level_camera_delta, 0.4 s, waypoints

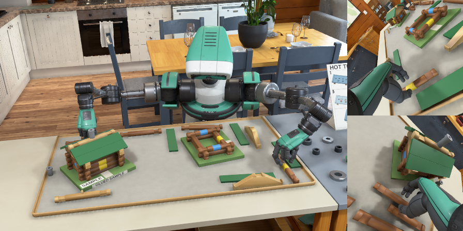R -374 759 1419, -4 97 26, 15 26 -95, 26, tips 15 26 125, 24 67 125, 6 67 125, -10 40 66, -22 39 60. L 385 760 1193, 0 100 -1, 99 0 14, 27, tips 15 -26 124, 24 -68 125, 6 -67 125, -10 -40 66, -21 -39 59. Base. Camera 1627, -2 42 91, 100 4 0

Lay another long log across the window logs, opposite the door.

R490510499500501500499t500500500i500500500m500500500r500500500l500500500 L501520499500500500501t500499500i500501500m500501500r500499500l501500500 B500500500
